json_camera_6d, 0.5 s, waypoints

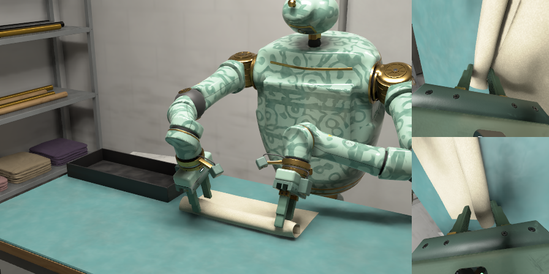R -10 162 1324, 19 81 55, -50 57 -66, 45. L 181 205 1229, -25 95 -17, 47 28 84, 32. Camera 604, -2 -95 -31
{"right": {"position": [-0.010, 0.162, 1.324], "rotation": [0.847, 0.151, -0.509, -0.497, 0.566, -0.658], "gripper": 0.045}, "left": {"position": [0.181, 0.205, 1.229], "rotation": [-0.845, -0.126, 0.519, 0.473, 0.276, 0.837], "gripper": 0.032}}

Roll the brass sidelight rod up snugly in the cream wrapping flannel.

{"right": {"position": [-0.006, 0.175, 1.334], "rotation": [0.847, 0.153, -0.510, -0.497, 0.568, -0.655], "gripper": 0.006}, "left": {"position": [0.182, 0.205, 1.229], "rotation": [-0.845, -0.124, 0.521, 0.475, 0.277, 0.836], "gripper": 0.024}}
